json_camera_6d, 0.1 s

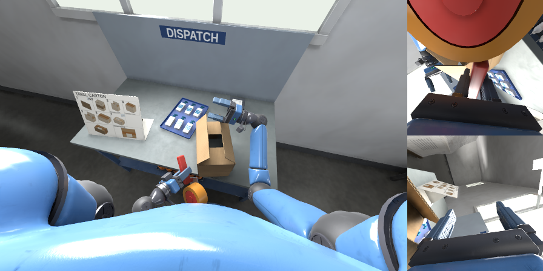R 44 -125 629, -96 -27 -4, 17 -50 -85, 94. L -80 163 633, 58 -41 71, -69 22 69, 26. Base. Camera 825, 0 -54 -84
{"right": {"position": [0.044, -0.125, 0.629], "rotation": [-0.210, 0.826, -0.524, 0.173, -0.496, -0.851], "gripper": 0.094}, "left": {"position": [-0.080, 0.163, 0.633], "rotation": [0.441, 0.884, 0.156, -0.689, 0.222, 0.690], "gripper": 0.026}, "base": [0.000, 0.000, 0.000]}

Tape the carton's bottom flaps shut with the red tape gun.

{"right": {"position": [0.044, -0.125, 0.629], "rotation": [-0.210, 0.825, -0.525, 0.172, -0.497, -0.850], "gripper": 0.094}, "left": {"position": [-0.044, 0.161, 0.586], "rotation": [0.352, 0.888, 0.297, -0.584, -0.040, 0.811], "gripper": 0.000}, "base": [0.000, 0.000, 0.000]}
